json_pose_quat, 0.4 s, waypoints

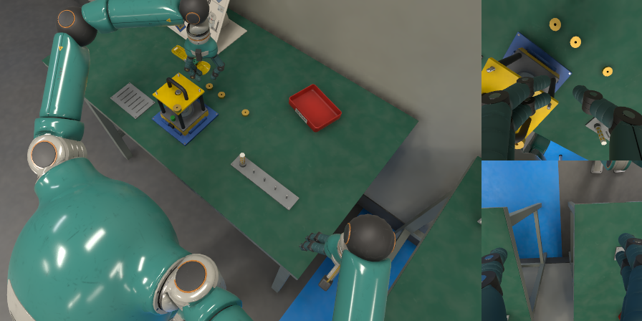R 322 -427 203, 1 1 -100, 0 100 1, 126, tips 0 -75 146, 12 74 147, -12 74 147. L 551 171 165, 0 0 -100, 57 -82 1, 26, tips 0 22 146, 12 -21 147, -12 -20 146. Base. Camera 97 -376 968, 33 31 -89, 65 -76 -2
{"right": {"position": [0.322, -0.427, 0.203], "rotation": [0.004, 0.001, 1.000, 0.004], "gripper": 0.126, "thumb": [0.000, -0.075, 0.146], "index": [0.012, 0.074, 0.147], "middle": [-0.012, 0.074, 0.147]}, "left": {"position": [0.551, 0.171, 0.165], "rotation": [0.003, 0.955, 0.296, 0.000], "gripper": 0.026, "thumb": [0.000, 0.022, 0.146], "index": [0.012, -0.021, 0.147], "middle": [-0.012, -0.020, 0.146]}, "base": [0.000, 0.000, 0.000]}

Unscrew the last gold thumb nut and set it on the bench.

{"left": {"position": [0.506, 0.169, 0.197], "rotation": [-0.001, 0.997, 0.079, -0.002], "thumb": [0.000, 0.021, 0.146]}}
